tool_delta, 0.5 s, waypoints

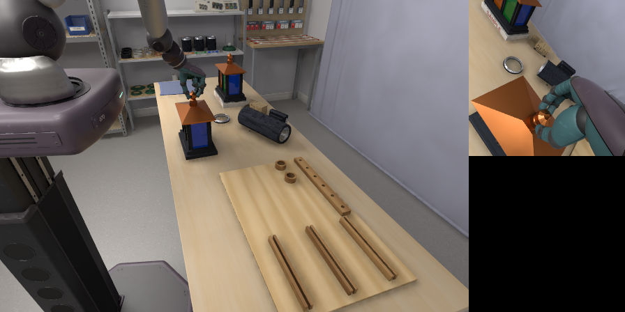R -153 354 927, -2 100 1, 74 1 67, 21, tips 14 27 124, 24 63 125, 7 64 125, -9 40 58, -21 40 53. Base. Camera 578, 0 56 83, 100 -1 0

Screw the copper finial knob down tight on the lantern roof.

R501498499498499614485t503515496i499495498m499496498r499501499l500501499 B499500500
